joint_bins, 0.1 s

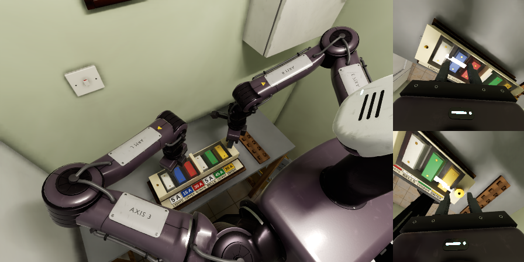R joints 112 24 -119 115 -64 10 -48, 405 -80 984, 0 0 -100, 71 -70 0, 42. L joints 109 44 -119 117 -70 5 9, 418 181 977, 0 0 -100, 48 -88 0, 43. Torso joints 790. Base. Camera 83 298 1734, 48 -30 -82, -51 -86 2

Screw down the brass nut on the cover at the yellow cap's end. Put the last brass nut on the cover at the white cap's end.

128 128 128 128 128 128 128 96 129 142 124 127 126 126 123 99 128 128 128 128
